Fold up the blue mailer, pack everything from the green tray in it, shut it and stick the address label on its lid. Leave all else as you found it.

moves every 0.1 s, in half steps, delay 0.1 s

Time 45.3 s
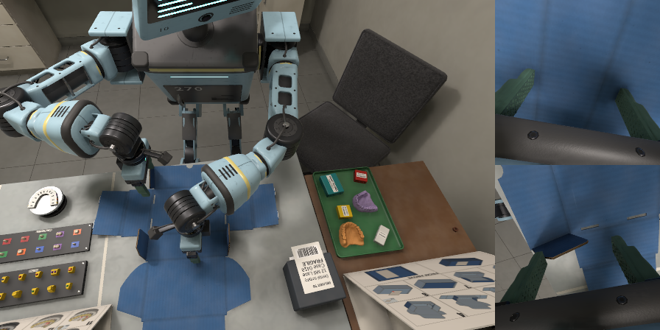C557 R436674350500600501508501400073e360627369 L471693310500600500492500600100e527638363

R551522556485500497491e531498484
R546526553485500497500e538496483
R550528549483500499490
R566550543477500498500
R583570535470500496492
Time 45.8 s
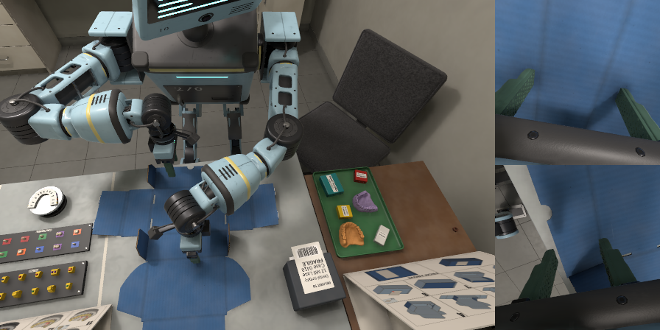C557 R450681365501599486508486401052e371627363 L471693310500600500492500600100e527638363

R578556514472500498500
R563526496479500497492
R535496488487500498500
R512478487494500500496
R504468480500500500500
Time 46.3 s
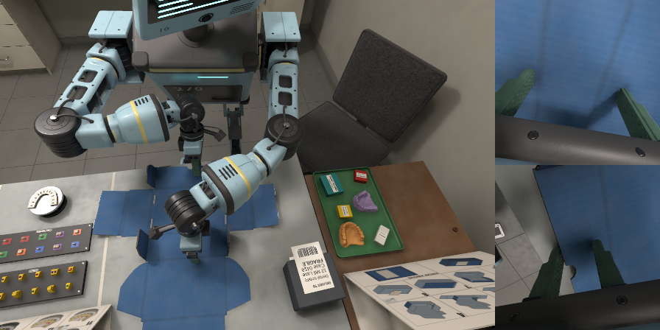C557 R466689368502594467508467406033e393631357 L471693310500600500492500600100e527638363

R502468475504500499500
R503466466507500499500
R503468461510500499497
R503476455516500500507
R502486451524500500515
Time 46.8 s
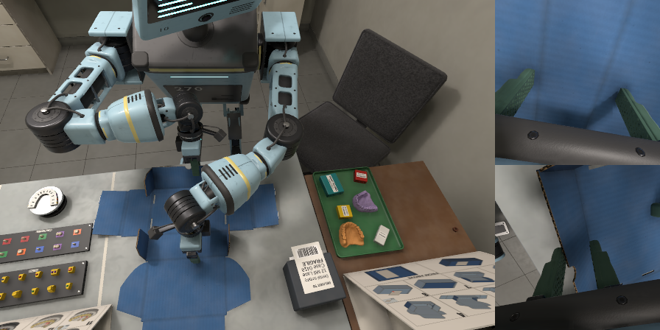C557 R467680362502596474508474404030e391627357 L471693310500600500492500600100e527638363

R501496452528500502500e496502501
R502504459530500501482
R501530473523500490500
R498558489517500480484
R495568497510500478500
